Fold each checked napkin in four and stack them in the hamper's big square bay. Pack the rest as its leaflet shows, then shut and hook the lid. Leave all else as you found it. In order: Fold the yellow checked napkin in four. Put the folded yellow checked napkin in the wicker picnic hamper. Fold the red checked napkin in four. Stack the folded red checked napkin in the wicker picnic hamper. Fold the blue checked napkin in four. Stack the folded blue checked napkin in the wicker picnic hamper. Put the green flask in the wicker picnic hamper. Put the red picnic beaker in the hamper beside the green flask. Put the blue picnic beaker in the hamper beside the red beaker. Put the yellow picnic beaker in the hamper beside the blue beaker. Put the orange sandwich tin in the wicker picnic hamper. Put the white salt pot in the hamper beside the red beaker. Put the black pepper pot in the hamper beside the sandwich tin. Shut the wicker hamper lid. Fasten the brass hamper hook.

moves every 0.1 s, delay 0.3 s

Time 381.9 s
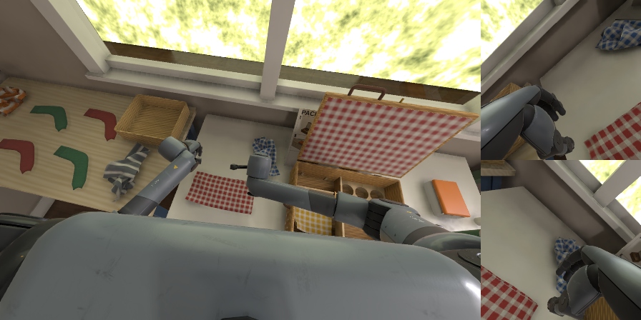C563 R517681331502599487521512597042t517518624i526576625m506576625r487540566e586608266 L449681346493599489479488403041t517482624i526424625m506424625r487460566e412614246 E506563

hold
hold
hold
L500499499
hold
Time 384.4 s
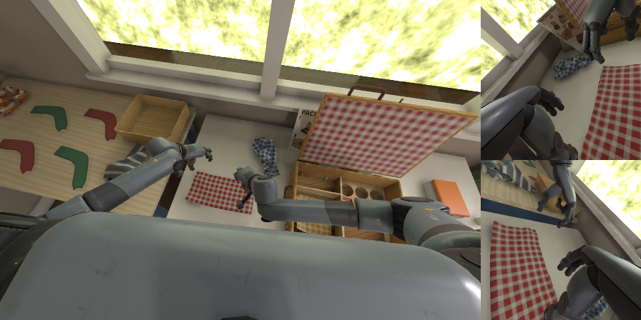C563 R503680313502600498449502586068t516505624i527589625m506589625r487540566e596602267 L456680340498600499420498440067t517495624i527411625m506411625r487460566e393599257 E506563

R486506493500486501500 L510506495500515499500
R485509493500486501500 L511509495500515499500
R484511494500487501500e489499514 L513511495500514499500
R484514494500487501500e487500514 L514514493499514499500
R483516494500487501500e484502512 L515516493500515500500
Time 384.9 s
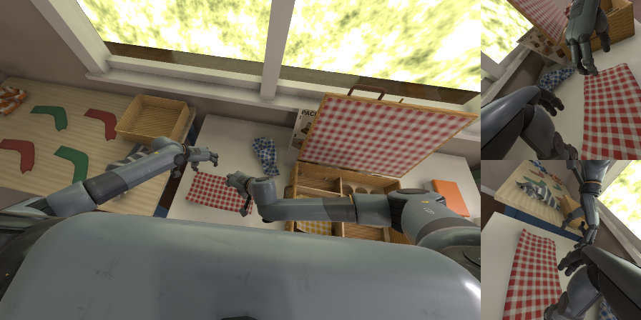C563 R495682308500600500426500568068t516505624i527589625m506589625r487540566e595600272 L462682337500600500407500464067t517495624i527411625m506411625r487460566e392596265 E506563

R482518495501487501500e481503511 L516518493500515500500
R481519495501487501500 L517520493500514499500
R480521496500487501500 L518521493500514499500
R480522496500487501500 L518522493500514500500
R480523497500486501500 L518523492500514500500
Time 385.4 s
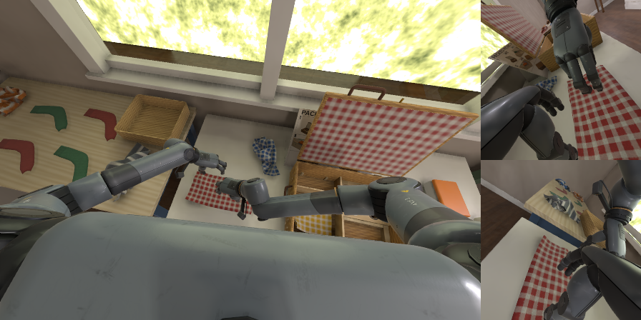C563 R487689305498600501413498549068t516505624i527589625m506589625r487540566e586601278 L469689334501600500401501489067t517495624i527411625m506411625r487460566e398599272 E506563

R481522497500487501500 L518522492500513500500
R488513499 L512513495500508500500
R496503499500498500500 L504504499500503500500
hold
hold
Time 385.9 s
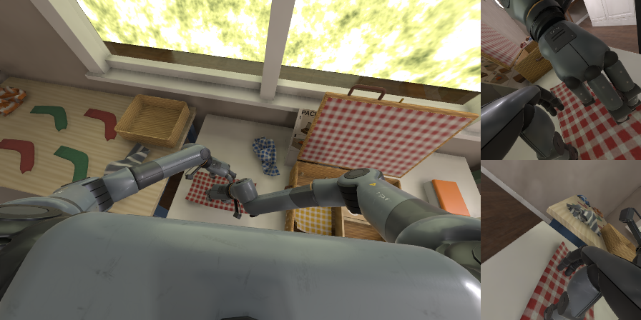C563 R475703302496600501403496523068t516505624i527589625m506589625r487540566e571603284 L480703330502600500402502518067t517495624i527411625m506411625r487460566e411605279 E506563

R500502500 L500502500
R500505500 L500505500
R500505500 L500505500
R501505500 L500504500
R501505500 L500504500
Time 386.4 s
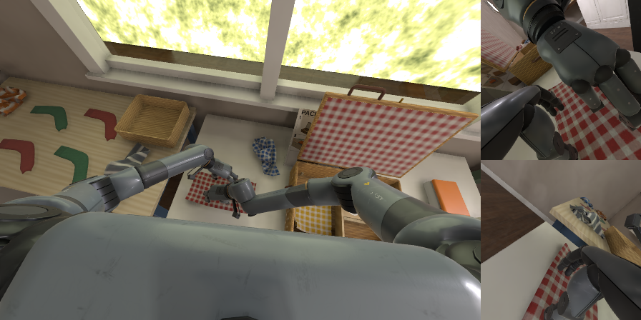C563 R474704302496600501402496521068t516505624i527589625m506589625r487540566e569603284 L480704329502600500402502521067t517495624i527411625m506411625r487460566e413606280 E506563

R500504500 L500504500
R500503500 L500504500
R500503500 L500503500
L500502500
hold
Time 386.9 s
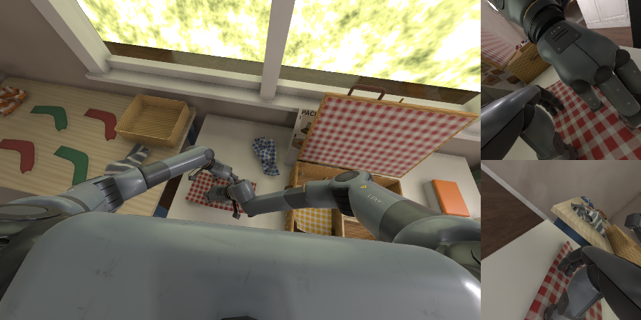C563 R474707302496600500402496521068t516505624i527589625m506589625r487540566e567605283 L480707329502600500402502521067t517495624i527411625m506411625r487460566e414606280 E506563

hold
Li500501500
Rt501511500i500495500m500494499r500500499 Lt501490500i500506500m500505499r500500499
Rt502522499i499489500m500489499r500500497 Lt501480499i499511500m500510499r500500497
Rt502532496i499485499m500485497 Lt501472497i499513499m500513498
Rt502525496i499487499m500487498r500500497 Lt500504500i500497500m500498501r500500502
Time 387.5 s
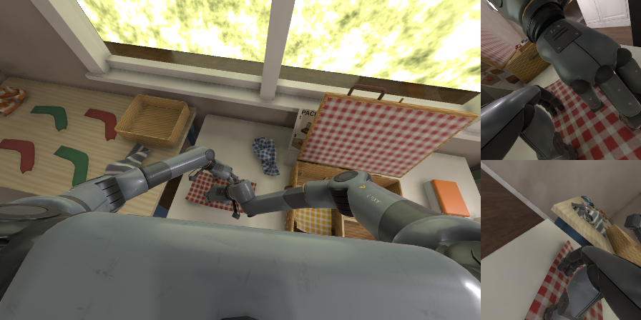C563 R474707302497600500402497521068t516504624i527589625m506589625r487540566e567605283 L481707330502600500402502521068t517496624i527411625m506411625r487460566e415607281 E506563

Rt501512498i499490499m500490499r500500497 Lt500515500r500500503
Rt500499501m500494501r500500497 Lt499522500
Rt499495502r500500497 Lt500516499
Rt499495501i500498500m500498501r500500497 L499501500
Rt499495501r500501498 Lt500505500m500499500
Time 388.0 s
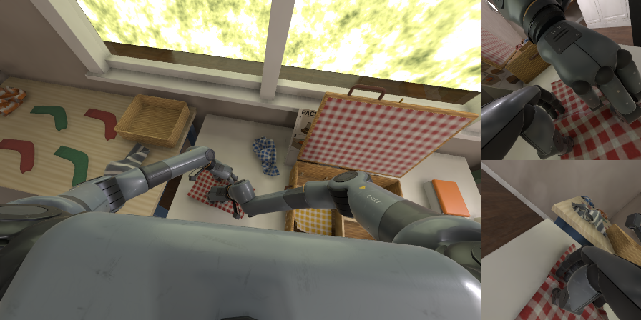C563 R474708302497600500402497521021t518534621i526571624m506571622r487540562e567605282 L481707329502600500402502521051t517485624i527417625m506417625r487460566e415607280 E506563

Rr500501500 L500500500t500502500
R500500500t499496501r500501502 Lt500499501m500499500
Rm500500501r500500503 Lt500496501
R500499500i500501501 Lt500494501m500499500
R500497500500500499500t500496501i500502501m500502501r500499503 L501499499t500493500
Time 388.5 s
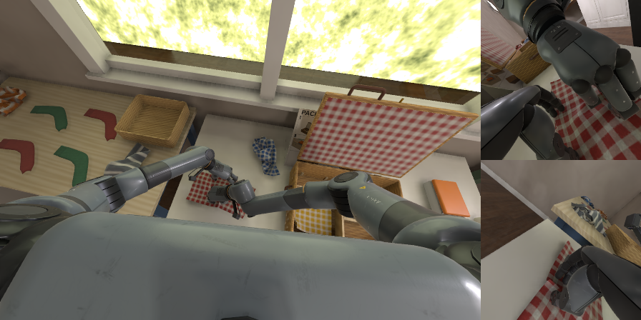C563 R474707302496600501402496521022t517529622i525568624m506567624r487541559e567605282 L481707329502600500402502521069t517500623i527414625m506414625r487460567e415607280 E506563

R499496501t500495501i500503501m500504500r500499505 L501499498t500493500
R498496501500500499500t500495501i500503500m500504500 Lt500496500
R497497500500500499500t500495500i500504500m500504500r500500503 Lt500499500
R496499500t500491500i501508500m500508500
R495500501t500491500i501509500m500509500 Lt500501500
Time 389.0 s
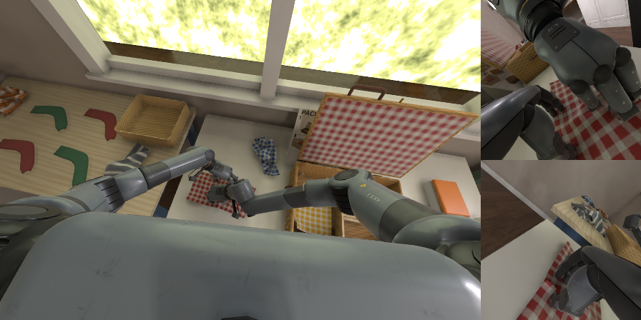C563 R474706302497600501402497521030t517524624i526570625m506570625r487540565e567604284 L481707329502600500402502521061t517492624i527414625m506414625r487460567e415607280 E506563

R495500502
R495499502
R495499501
R495500500
R497500500
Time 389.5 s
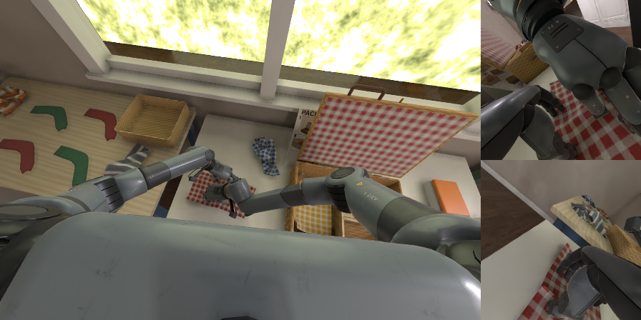C563 R471706303498600501402498521050t517513624i527580625m506580625r487540566e565604285 L481707329502600500402502521062t517492624i527414625m506414625r487460567e415607280 E506563

R498500500
R499501501
R500502500
R501503500 L500501500
R500504500
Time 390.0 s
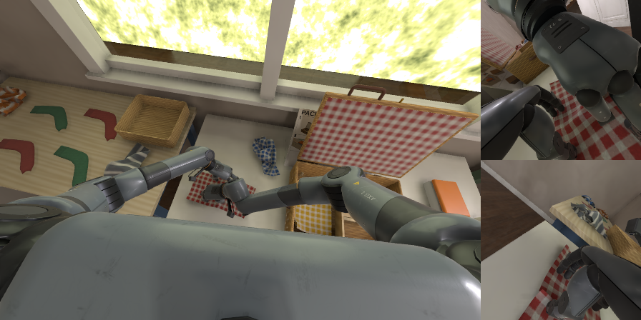C563 R469706303498600501402498521051t517513624i527581625m506581625r487540567e563604285 L481707329502600500402502521062t517492624i527414625m506414625r487460567e415607280 E506563

R500504500 L500501499
R500503499 L500502499
R500502500
hold
Rt501501500
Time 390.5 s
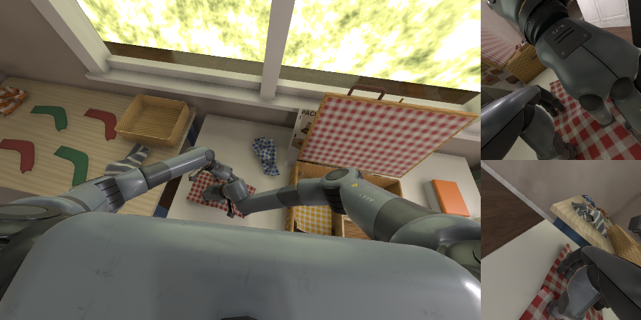C563 R469707303498600501402498521052t517513624i527581625m506581625r487540567e562604284 L481707329502600500402502521062t517493624i527414625m506414625r487460567e415607280 E506563

Lt501499500
R501502500t501504500i500499500m500499500 Lt501498500i500501500m500501500
R503502499500500500500t501510499i500496499m500496499r500500499 L499501500t501491500i500505500m500504500r500500498
R504502499t501519497i499492499m500492498r500500497 Lt501481499i499510500m500509499r500500497
R503502499t503529494i499487498m500487497 L500501500500500500500t502469495i499516499m500515497
R502502500t503530492i499485498m500486497r500500497 Lt503467492i499518497m500518496r500500497
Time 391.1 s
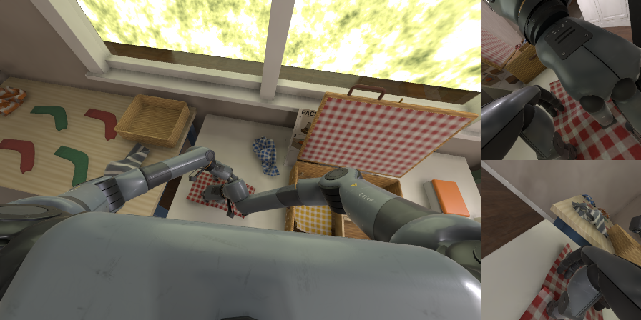C563 R469707303499600501402498521051t516513624i527580625m506580625r487540566e562604285 L481707329501600500402501521062t517493624i527415625m506414625r487460567e415607280 E506563

R502501500t502518495m500489498r500500497 Lt502478494i499514497m500514497r500500497
R503500500t500504500m500494500r500500497 Lt500492498r500500498
R503500499t499495503i500498500m500498501r500500497 Lt499508503i500497501m500498501r500500501
R502500499t499493503i500500501m500500501r500500499 Lt498519506i501492503m500493504r500500504
R502500499t499490503i500503501m500503501r500500502 Lt498522506i501490503m500491504r500500505
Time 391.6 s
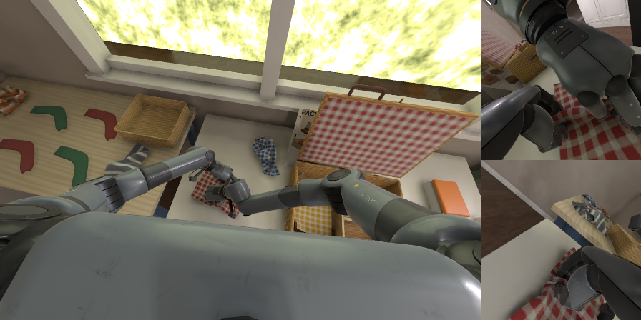C563 R471708303498600501402498521003t519545617i525564623m506564621r487540562e563605284 L481708329501600500402501521004t519456617i525437622m506435621r487459562e415607280 E506563

R502500500t499487504i500505502m500504502r500500505 Lt499513503i500496501m500497502
R502500500t499487503i500505501m500505502r500500506
R502501500t499490502i500504501m500503501 Lt500503500
Rt499492501
Rt499493501
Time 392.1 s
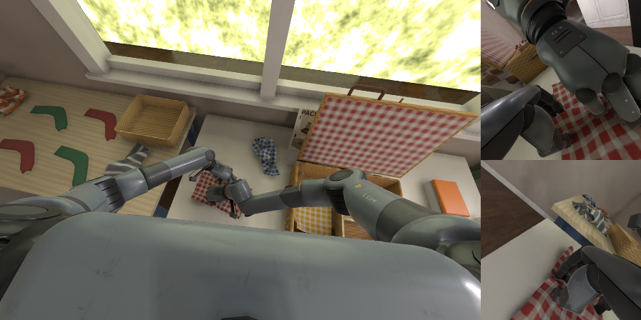C563 R472707303498600501402498521017t518532622i525566624m506566624r487540564e564605284 L481707329502600500402502521030t517476623i526429625m506428624r487460567e415607280 E506563

Rt499493501 Lt500503501
hold
Rt500494501
hold
Rt500501500m500499500 L499501500500500501500t500501500
Rt501510498i500496499m500496499r500500498 L499501500500500502500t501492498i500503499m500504499r500500499
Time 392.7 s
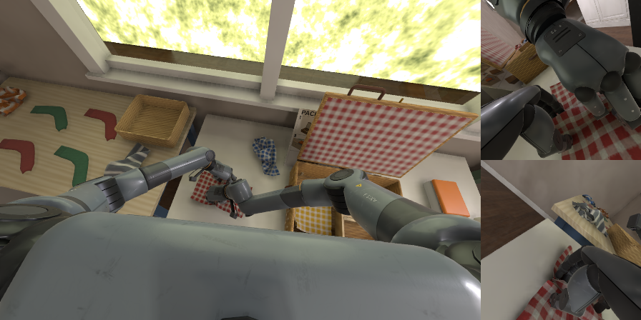C563 R472707303498600501402498521027t517525623i525569624m506569624r487540567e565604284 L481707329501600500402501521031t517477624i526429624m506429624r487459567e415607280 E506563

R501502501t502518495i499492498m500492497r500500497 L500501501501500503500t501483496i499507499m500507498r500500497
Rt502521494i499491498m500491497 Lt502478494i499510498m500510497
Rt501513496r500500497 Lr500500497
Rt500503500m500498500r500500497 Lt500494499r500500497
Rt500501501i500497500m500498501 Lt500501501i500502500m500502500r500500497
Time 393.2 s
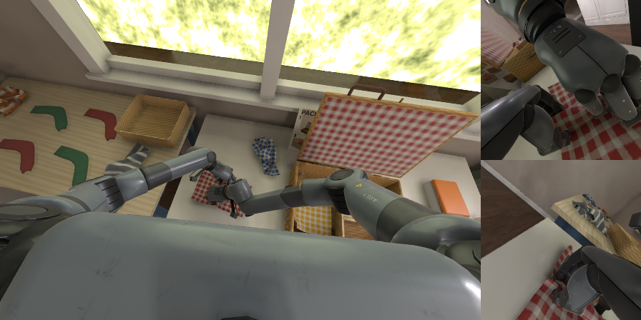C563 R473708303499600500402499521011t518536621i525563623m506563623r487540564e565604284 L481707329498600501402498521015t518466621i525434624m506434623r487459565e415607280 E506563

Rt500500501m500499501r500500497 Lt499503502i500500501m500500501r500500497
Rt500506498i500495499m500496499 Lt500497500i500503500m500503500r500500497
R501500500t500505499r500501497 Lt500497500
Rt501509497i499493498m500495498 Lt501490496i499507498m500507498r500499498
Rm500495498r500501498 Lr500499498
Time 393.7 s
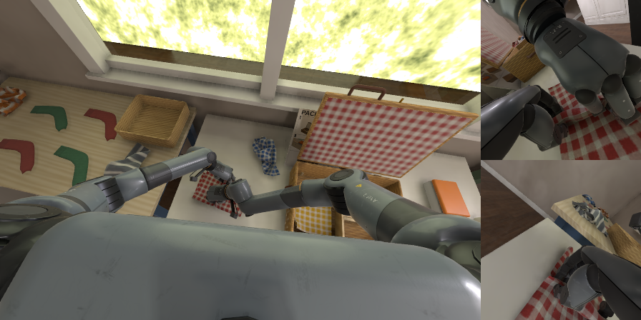C563 R472708303498600501402498521003t518540621i525560623m506560623r487540560e565604284 L481707329498600501402498521003t518459620i525439623m506440622r487459560e415607280 E506563

Rt501511496i499492498m500494498r500501499 Lt501489495i499508498m500506498
Rt502518492i499488496m500491496r500501499 Lt502482491i499512496m500509496r500499499
R501501499m500491496r500501499 Lr500499499
Rt502517493 Lt502482492
Rt502516493 Lt502484493m500508497
Rt501515494i499489497m500492497 Lt502485494i499511497m500507498
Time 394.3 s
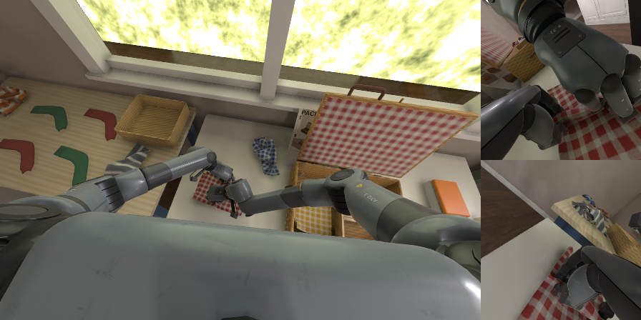C563 R473707303498600501402498521000t518542621i525560624m506557623r487542557e565604284 L481707329498600501402498521000t518456620i525440623m506444622r487458557e415607280 E506563

Rt501513495 Lt502487495i499510497
Rt501512495i499490497m500493497 Lt501488496m500506498
Rt501511496i499491497m500494498 Lt501490496i499509497m500505498
Rt501509497i499492498m500495498 L500501500t501492498i499508498m500504499
Rt500508498i499493498 L499502500t500495498i499507498m500503499
R501501500t500507498m500496498 Lt500496499i500506499m500502499
Rt500506498i500494498m500497499 Lt500498500i500505499
Rt500504499i500495499 Lt500499500i500504499m500501500
Rt500502500i500496499m500498500 Lt499500500i500503499
Lt499501500i500502499m500500501r500500501
Rt500501500m500499500r500500501 Lr500501503
Rt500501500r500499502 Lt500501501i500501500m500499500r500501504
Rt500502499m500498499r500499504 Lt500499500m500500499r500501504
Rt501512495i499492497m500494497 Lt501489496i500506498m500504497
